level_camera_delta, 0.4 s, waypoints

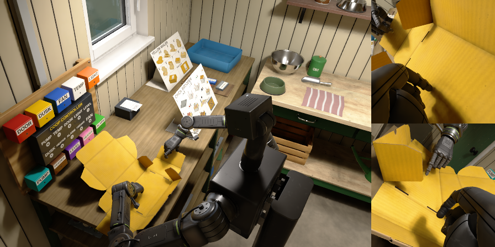R -5 1160 1116, -15 98 -15, -68 -21 -71, 32, tips 13 9 91, 13 70 92, 5 37 62, -9 34 55, -18 33 50. L -159 1198 875, -15 98 11, -54 1 -84, 56, tips 12 9 103, 13 -84 105, 5 -37 63, -9 -34 56, -18 -33 50. Base. Camera 1210, 4 64 77, 100 -6 0

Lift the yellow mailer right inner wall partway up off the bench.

R474446453500500500499t500500500i500500500m500500500r500500500l500500499 L500511499498500500485t504497500i502508502m500499500r500501500l500500500
